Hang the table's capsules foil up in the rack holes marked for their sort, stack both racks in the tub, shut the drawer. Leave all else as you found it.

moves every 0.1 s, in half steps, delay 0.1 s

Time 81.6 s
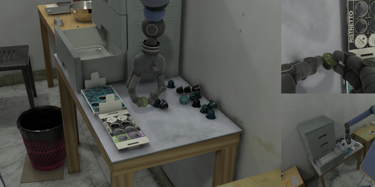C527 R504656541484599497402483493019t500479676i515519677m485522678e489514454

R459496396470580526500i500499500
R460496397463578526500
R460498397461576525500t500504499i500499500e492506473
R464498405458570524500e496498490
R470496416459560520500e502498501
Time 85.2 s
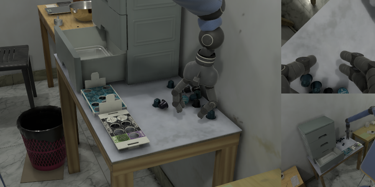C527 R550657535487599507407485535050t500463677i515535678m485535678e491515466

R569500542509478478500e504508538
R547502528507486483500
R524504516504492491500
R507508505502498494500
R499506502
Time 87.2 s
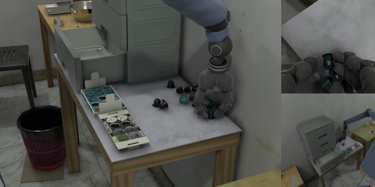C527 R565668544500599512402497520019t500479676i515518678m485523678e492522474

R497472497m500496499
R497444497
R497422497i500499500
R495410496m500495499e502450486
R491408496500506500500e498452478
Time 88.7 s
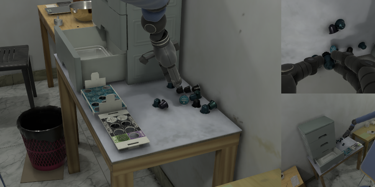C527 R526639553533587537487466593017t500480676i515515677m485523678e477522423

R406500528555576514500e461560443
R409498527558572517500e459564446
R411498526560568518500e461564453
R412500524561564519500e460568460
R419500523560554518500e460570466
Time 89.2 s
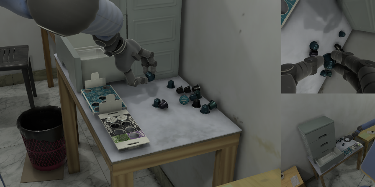C527 R502638561551570550549428549017t500480676i515515677m485523678e467538411

R429498520556546517500e461572473
R434498518553540518500e466570484
R437500517553536518500e466576493
R437500517555536519500e465588501
R437502515555534519500e463598511
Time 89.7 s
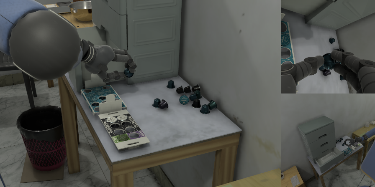C527 R485637566561553559571431487017t500480676i515515677m485523678e459558409

R433502516559532520500e459606520
R430502517563532522500m500494498e454612527
R436512513557528519500e451608529
R450524512548522515500e454592527
R468542509531514509500e466566525
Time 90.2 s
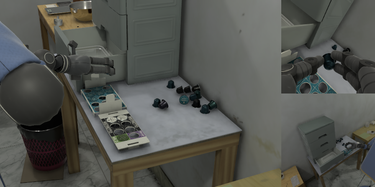C527 R469638569568536564573463442016t500480676i515515677m485522678e450580413

R485558505513506501500e477542519
R492564503e486528514
R495562502501500498500e489522511
R497546501e492514508
R497528501e497506503
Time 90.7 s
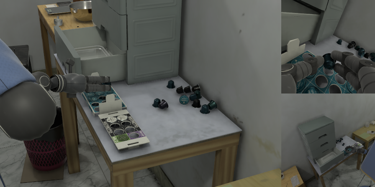C527 R467654570570531564571471436016t500480676i515515677m485522678e444593419

R496514500e500502500
hold
hold
R499498502t500503500
R498506504t500501500m500497499
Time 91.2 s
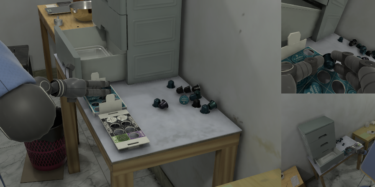C527 R467656570570531564571471436017t500480676i515515677m485522678e444594420

R497514503t500500499m500501500
R496510500t500499499i500502500m500502500
R494502498t500497500i500504500m500503500
Rt500496500i500505500m500504500
R496494500t500491500i500512500m500508500
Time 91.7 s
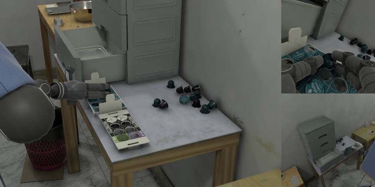C527 R466659570570531564571471436023t500477676i515518677m485525678e443595420

R497490501t500487500i500517501m500512500
R497484501m500508500
R497476501t500493501
R499466502i500504500
R500450500498500499500e513476490
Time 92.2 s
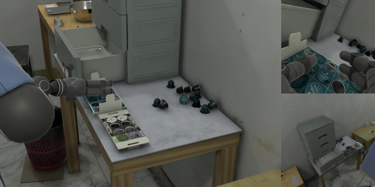C527 R466654570570531564571471436049t500464677i515534678m485535678e443593419

R504442502493498497500e518468488
R514458504479492489500e525458487
R528478505460484481500e536446491
R543492507441474475500e550426490
R552502506430466471500e558408490
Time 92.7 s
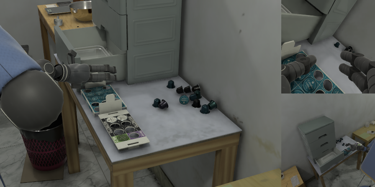C527 R473646571567541561572445457050t500463677i515535678m485535678e452581417

R552502506429462473500e558400491
R548502505435462475500e552404495
R545502501440460477500e548406500
R540502502445460481500
R539502501448462485500
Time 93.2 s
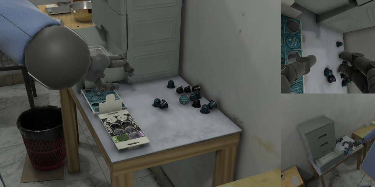C527 R486648572559560554558422524050t500463677i515535678m485535678e465559419

R543502501448458485500e541428526
R548502500445452486500e546426536
R552502500441446486500e547430548
R556504501439440485500e548432561
R558502500441434486500e546428567
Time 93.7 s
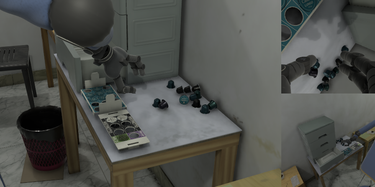C527 R500650571547577543519443580050t500463677i515535678m485535678e477541430

R558502500442430489500
R560502501443428492500
R560502501446424495500e536440580
R562500502450422496500e534438581
R562500502455420499500e528448589
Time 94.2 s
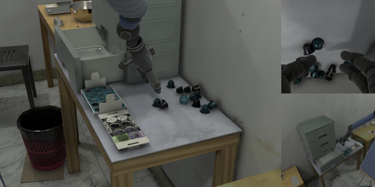C527 R518652570529592527451490586050t500463677i515535678m485536678e487524449

R563500504458420502500e525452591
R566498503461418505500e523458602
R566498503465416507500e519462610
R565500505468416510500
R560500506474422511500
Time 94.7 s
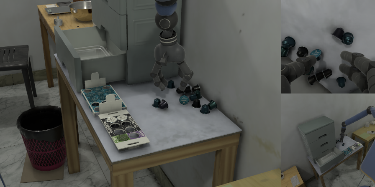C527 R536653570508599509403506524050t500463677i515535678m485536678e492511476

R548502505480436511500
R532508502488456508500
R516518504494478504500e499530545
R503526499497492501500e498544516
R498524499
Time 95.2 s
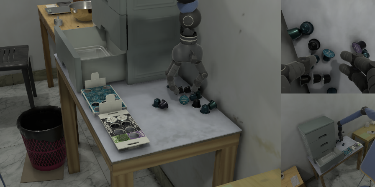C527 R544657570499600500401499487050t500463677i515535678m485536678e493514491

R497514501
hold
hold
hold
hold
R498498499
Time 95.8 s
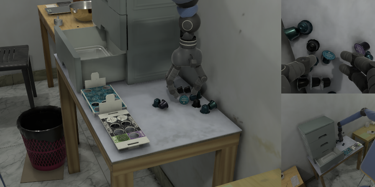C527 R544659570499600500401500487050t500463677i515535678m485536678e493516492

hold
R498498499
hold
hold
hold
R498516499501506498500t500509500i500493500m500492500
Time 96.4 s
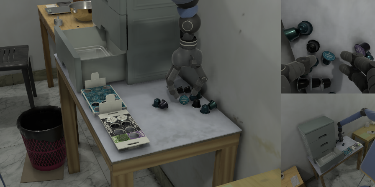C527 R544660570500600500401500488050t500463677i515535678m485536678e493516491

R500534500501512498500t500513500i500488500m500488500
R499536502500512500500t500513500i500488500m500488500
R497526501t500506500i500488500m500489500
R497512501498502499500t500506500i500495500m500495500
Ri500495500m500495500
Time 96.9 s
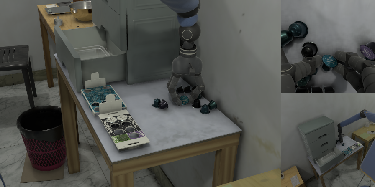C527 R544668570500600500400500495022t500477677i515521678m485522679e492522493

Rt500504499i500500499m500498499
R496494498t500505498i500499499m500496498
R498484499t500504498
R497468501t500504499i500498500m500494499
R493454501i500499500m500494499
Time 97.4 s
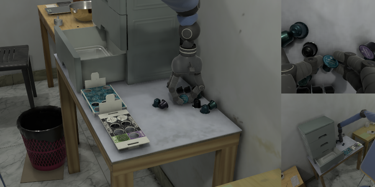C527 R544665570500600500400500495019t500479677i515519677m485523678e492520492

R484450502
R457466504500496500500
R432484508497494501500
R412494509496492500500e502490501
R398496510496490500500
